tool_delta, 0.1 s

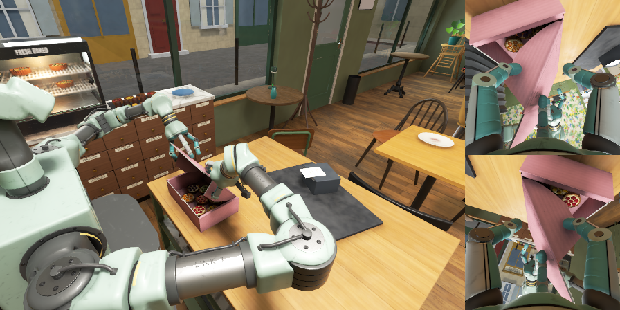R -52 520 640, -28 77 58, -93 -7 -36, 75, tips 0 -45 146, 39 23 147, -40 22 147. L -175 520 803, 47 77 -43, 61 7 79, 75, tips 0 45 147, 40 -24 147, -39 -22 147. Base. Camera 687, 0 54 84, 100 0 0

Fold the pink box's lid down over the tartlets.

R519518517506494481498t500500500i498501500m502500500 L519481516494493518499t500500500i498500500m501498500 B500500500
